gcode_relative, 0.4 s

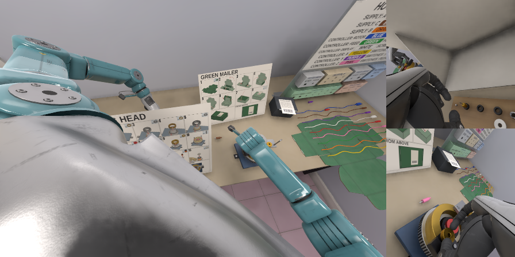R 448 -15 102, 0 1 -100, 89 -46 0, 10, tips 17 29 107, 18 64 108, 7 45 64. L 281 460 106, 0 0 -100, 4 100 0, 11, tips 17 -28 107, 18 -66 107, 6 -44 74. Base. Head 39 58. Camera 85 43 674, 41 33 -85, 63 -78 0

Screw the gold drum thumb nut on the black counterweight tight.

T1 G91 G1 X-0.3 Y0.0 Z0.1 A0.3 B-0.1 C2.4 S13.6
T1 M100 (thumb) -1.9 -8.4 2.1
T1 M100 (index) -1.5 9.4 2.5
T1 M100 (middle) 0.0 0.0 1.4
T2 G91 G1 X0.0 Y0.0 Z0.0 A0.0 B0.0 C0.0 S11.6
